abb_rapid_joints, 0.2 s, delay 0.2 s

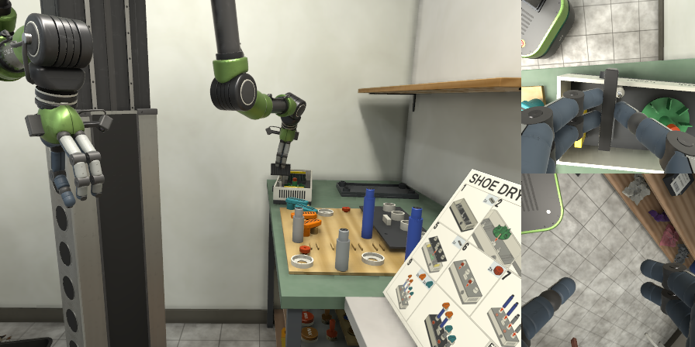R joints -1 -46 139 0 -111 1, 198 -218 240, 37 0 -93, 93 0 37, 60, tips 0 -39 145, 12 38 146, -12 38 146. L joints 96 3 86 -26 -60 -152, -27 653 146, -14 -13 -98, -51 86 -4, 7, tips 0 12 145, 12 -12 147, -12 -12 147. Torso joints 839. Base. Camera 784 -475 396, -62 76 -21, 78 63 1
T_ROB_R: MoveAbsJ [-0.6,-45.8,138.9,0.3,-111.3,0.6], vmax, fine, tool0;
T_ROB_R: g_MoveTo 59.6;
T_ROB_R: Set_thumb [0.0,-39.1,145.1];
T_ROB_R: Set_index [11.5,37.6,146.3];
T_ROB_R: Set_middle [-11.5,37.6,146.3];
T_ROB_L: MoveAbsJ [95.7,3.2,86.5,-26.3,-60.0,-152.0], vmax, fine, tool0;
T_ROB_L: g_MoveTo 7.0;
T_ROB_L: Set_thumb [0.0,12.4,145.0];
T_ROB_L: Set_index [11.5,-11.8,146.9];
T_ROB_L: Set_middle [-11.5,-11.7,146.9];
Set_torso [838.6];
Set_base [0.0,0.0,0.0];

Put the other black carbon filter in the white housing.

T_ROB_R: MoveAbsJ [-0.7,-45.8,138.9,0.3,-111.3,0.8], vmax, fine, tool0;
T_ROB_R: g_MoveTo 60.0;
T_ROB_R: Set_thumb [0.0,-39.6,144.9];
T_ROB_R: Set_index [11.5,37.4,146.4];
T_ROB_R: Set_middle [-11.5,37.4,146.4];
T_ROB_L: MoveAbsJ [96.4,4.0,83.6,-27.2,-57.9,-150.8], vmax, fine, tool0;
T_ROB_L: g_MoveTo 0.0;
T_ROB_L: Set_thumb [0.0,5.4,141.8];
T_ROB_L: Set_index [11.5,-5.7,144.8];
T_ROB_L: Set_middle [-11.5,-5.4,144.9];
Set_base [0.1,-0.2,0.0];
